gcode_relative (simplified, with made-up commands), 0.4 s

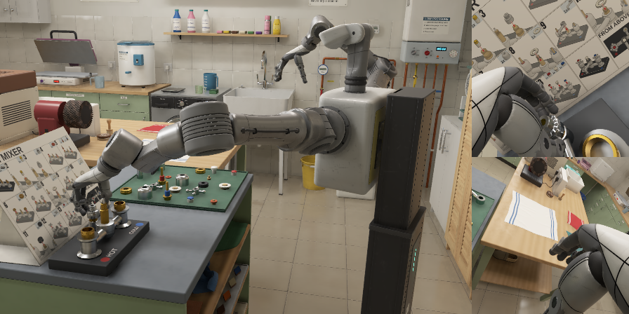R 445 -400 1238, 0 0 -100, 100 0 0, 104, tips 9 -10 133, 25 112 135, 7 113 135, -11 113 131. L 602 543 948, 3 -2 -100, -95 -31 -2, 37, tips 14 -24 134, 25 -77 136, 7 -77 135, -11 -44 71. Base. Camera -352 1361 1464, 49 -82 -28, -86 -52 2

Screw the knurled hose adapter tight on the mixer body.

T2 G91 G1 X1.9 Y1.5 Z0.0 A-0.1 B-0.1 C43.6 S37.7
